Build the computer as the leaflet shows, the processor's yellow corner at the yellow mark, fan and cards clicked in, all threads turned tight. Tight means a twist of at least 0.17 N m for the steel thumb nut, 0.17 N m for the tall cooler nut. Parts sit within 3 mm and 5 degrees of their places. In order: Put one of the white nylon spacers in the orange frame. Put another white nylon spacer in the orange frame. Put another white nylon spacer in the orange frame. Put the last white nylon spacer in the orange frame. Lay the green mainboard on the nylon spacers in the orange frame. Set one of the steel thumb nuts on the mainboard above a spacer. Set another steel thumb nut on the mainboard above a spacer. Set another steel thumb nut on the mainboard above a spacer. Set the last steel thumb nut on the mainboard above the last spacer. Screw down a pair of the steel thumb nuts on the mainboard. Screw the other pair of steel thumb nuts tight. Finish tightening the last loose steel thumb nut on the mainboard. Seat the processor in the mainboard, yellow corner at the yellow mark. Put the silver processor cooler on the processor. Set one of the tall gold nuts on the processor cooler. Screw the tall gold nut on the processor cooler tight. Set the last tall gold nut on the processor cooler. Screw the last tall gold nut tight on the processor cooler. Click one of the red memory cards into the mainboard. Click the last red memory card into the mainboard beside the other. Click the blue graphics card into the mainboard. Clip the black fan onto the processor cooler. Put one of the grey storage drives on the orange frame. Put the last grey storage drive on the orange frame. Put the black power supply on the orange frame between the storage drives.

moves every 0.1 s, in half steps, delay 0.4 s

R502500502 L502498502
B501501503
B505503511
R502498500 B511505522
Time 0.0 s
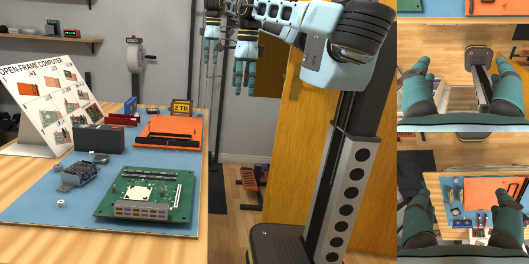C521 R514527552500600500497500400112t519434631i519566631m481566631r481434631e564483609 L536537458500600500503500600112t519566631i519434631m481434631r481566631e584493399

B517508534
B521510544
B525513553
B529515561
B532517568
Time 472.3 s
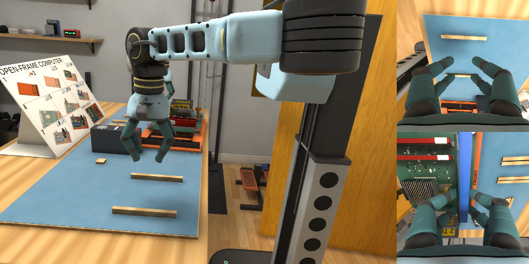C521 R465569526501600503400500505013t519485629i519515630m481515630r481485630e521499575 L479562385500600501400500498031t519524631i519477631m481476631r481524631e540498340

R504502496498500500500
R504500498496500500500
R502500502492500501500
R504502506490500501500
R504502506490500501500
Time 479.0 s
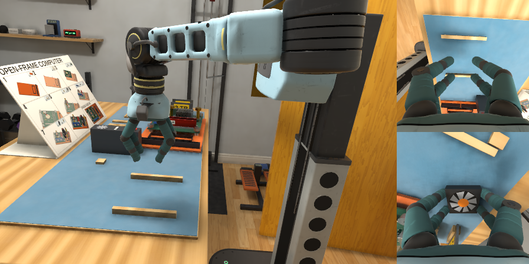C521 R449592567511599504467500594052t519467630i519535631m481535631r481466631e515509569 L479562385500600501400500498031t519524631i519477631m481476631r481524631e540498340

R523434480498506500500
R538408469500510500500t500530490m500453479r500545480
R551396456500512500500
R561392448500512500500i500452478
R570402439500514498500
R578418433500518498500
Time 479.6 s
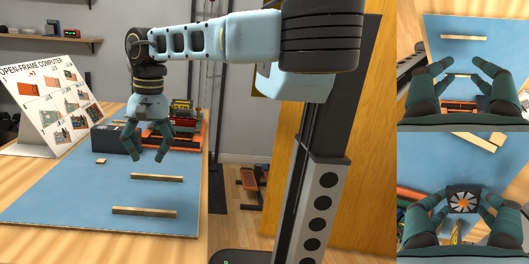C521 R451587566511599504468500595052t518467630i519535631m481535631r481467631e517507572 L478563385500600501400500499031t519524631i519477631m481476631r481524631e540498340

R587440424498522498500
R595462417498524498500
R600482413498524496500
R602498411500524496500e527496514
R600510411500524496500e515500507
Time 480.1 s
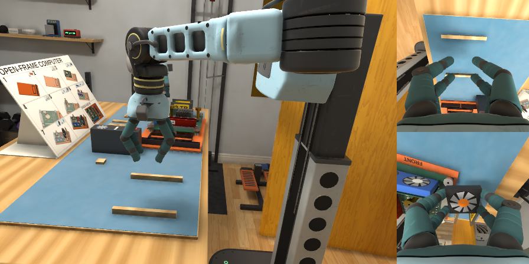C521 R463567555510599504477499597052t519467630i519535631m481535631r481467631e528499580 L479562385500600501400500498031t519524631i519477631m481476631r481524631e540498340

R596522413500524498500e508500503
R589528420498522498500
R576528435498518498500
R555520452498512498500
R532512474
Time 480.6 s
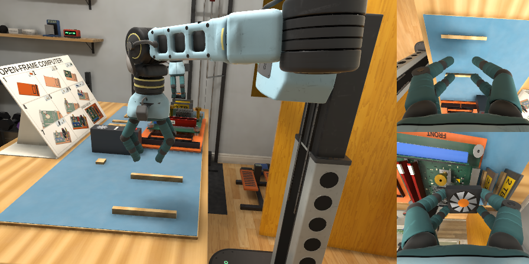C521 R484564536511599502496499600052t519467630i519535631m481535631r481467631e535498584 L479562385500600501400500498031t519524631i519477631m481476631r481524631e540498340

hold
R506502498498502498500
hold
hold
hold
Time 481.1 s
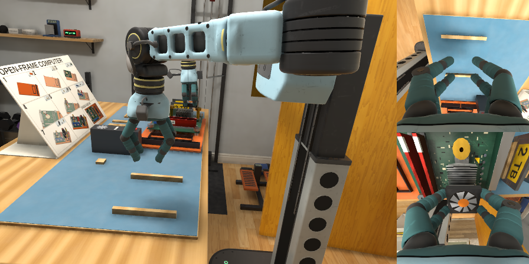C521 R496568525511599500505499600052t519467630i519535631m481535631r481467631e535499584 L479562385500600501400500499031t519524631i519477631m481476631r481524631e540498340

hold
R488502501500500496500
R474506500499498490500
R466510500499498488500
R468512500499498488500
R478512500
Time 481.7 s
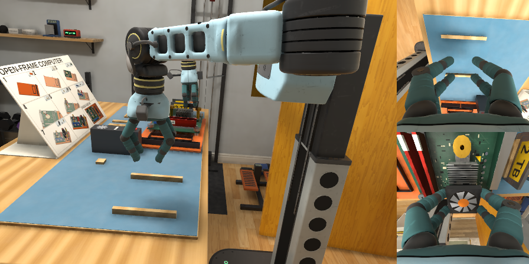C521 R496569524512599499506500600052t519467630i519535631m481535631r481467631e535499585 L479562385500600501400500499031t519524631i519477631m481476631r481524631e540498340

R490512501
R498510500
R502510502
R500508502
R496504502502500504500
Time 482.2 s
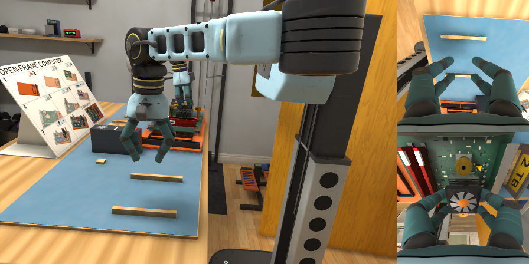C521 R491571524520598499505500600052t519467630i519535631m481535631r481467631e529499581 L478563385500600501400500499031t519524631i519477631m481476631r481524631e540498340

R498502500500500506500
R502502500501500510500
R506502500501500512500
R506504500501500512500
hold
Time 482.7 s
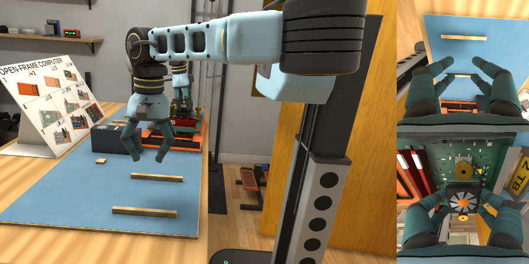C521 R490573525519598500505499600052t519467630i519535631m481535631r481467631e528500581 L479562385500600501400500498031t519524631i519477631m481476631r481524631e540498340

R502504500
hold
hold
hold
R502506502
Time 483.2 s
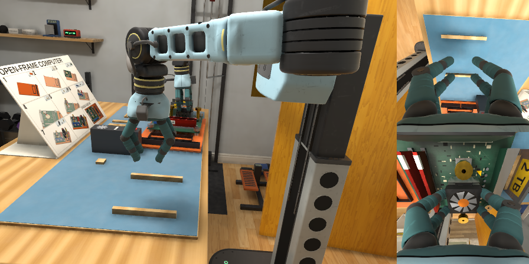C521 R490573524512599500505499600052t519467630i519535631m481535631r481467631e530500582 L479562385500600501400500498031t519524631i519477631m481476631r481524631e540498340

R502512502
R502518502
R502524502
R502526502i500453480
R502522502
R500514502
R502504502
R502498502
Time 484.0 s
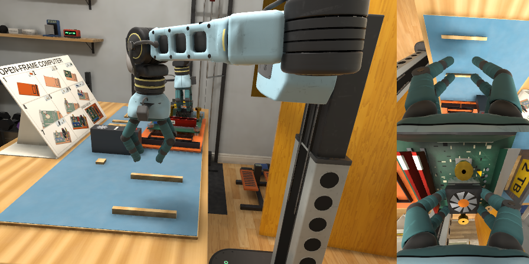C521 R490574524512599500505499600052t519468630i519535631m481535631r481467631e530500582 L479562385500600501400500498031t519524631i519477631m481476631r481524631e540498340

R502494502
hold
R502494500
hold
hold
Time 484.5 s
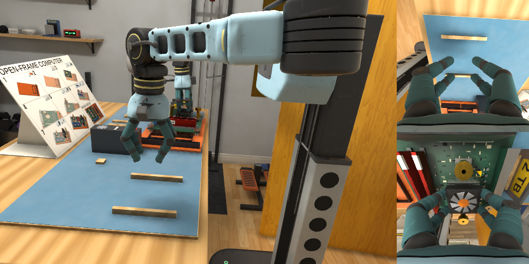C521 R490574524512599500505499600052t519468630i519535631m481535631r481467631e530500582 L479563385500600501400500499031t519524631i519477631m481476631r481524631e540498340

Rt500516497i500474494m500474494r500525494
Rt499500500i500499500m500501500r500501500
Rt500498500i500502500m500502500r500498500
Rt500496500i500504500m500504500r500496500
Rt500493500i500506500m500506500r500493500
R502498502t500493501i500506500m500506500r500493500
Rt500496501i500502500m500503500r500496500
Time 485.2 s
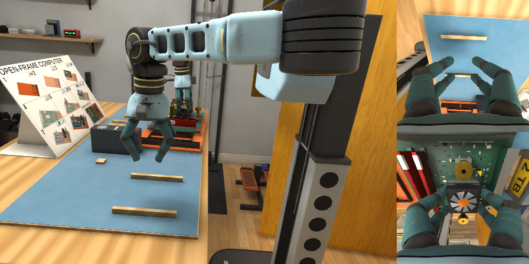C521 R490574524512599500505499600055t518466630i519537631m481537631r481466631e530500582 L479562385500600501400500499031t519524631i519477631m481476631r481524631e540498340

hold
Rm500499500
hold
hold
hold
R502486502500504500500t500512500i500488500m500488500r500512500
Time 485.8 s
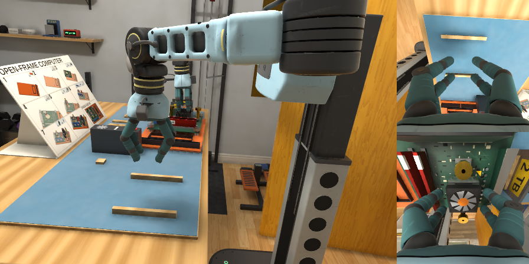C521 R490573525512599500505499600067t518459631i519542631m481542631r481459631e530500582 L479562385500600501400500499031t519524631i519477631m481476631r481524631e540498340

R500464506500508500500
R501454516500524502500t500512500i500488500m500488500r500512500
R500462526500548502500t500499500i500501500m500488500r500512500
R498474536500568504500m500488500r500512500e539496519
R499484542500580502500t500502500i500498500m500497500r500503500e543494519
R497488544502584504500t500519496i500475494m500483494r500517494
R499492546502586502500t500504500i500495500m500495500r500505500
R497492546502586502500t500510500i500490500
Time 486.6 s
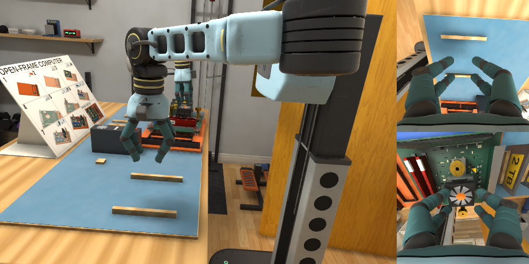C521 R490568526511599499513499599044t518470631i519531631m481530631r481470631e534499584 L479563385500600501400500499031t519524631i519477631m481476631r481524631e540498340

R499494546502586502500t500510498i500486496m500486495r500514495
R499494544504586502500t500503500i500497501m500501501r500498501
R499496544504584502500t500502499i500496499m500496499r500503499
R497496544504584502500t500512496i500483493m500485493r500515493
R497498544504584502500t500500502i500502502m500505502r500495502
